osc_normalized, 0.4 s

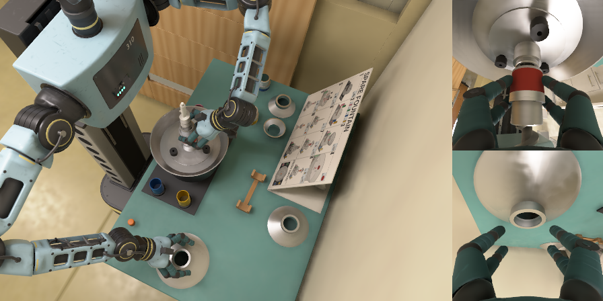R 416 -323 72, 60 22 -77, -34 94 0, 68, tips 19 -42 131, 19 42 131, -19 42 131, -19 -42 131. L 278 -2 200, -64 -17 -75, 26 -97 0, 41, tips 18 28 130, 19 -29 131, -19 -29 131, -19 28 130. Base. Camera 570 -400 1143, -16 38 -91, 91 42 1

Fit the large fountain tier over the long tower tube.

[-0.011, 0.000, -0.096, 0.000, 0.000, 0.000, -0.22, 0.000, 0.000, 0.000, 0.000, 0.000, 0.000, 0.000, 0.000, 0.000, 0.000, 0.000, 0.000, -0.004, 0.000, -0.093, 0.000, 0.000, 0.000, 0.54, 0.001, 0.005, 0.008, 0.006, 0.002, -0.002, 0.006, -0.002, -0.002, 0.006, 0.005, 0.006, 0.000, 0.000, 0.000]
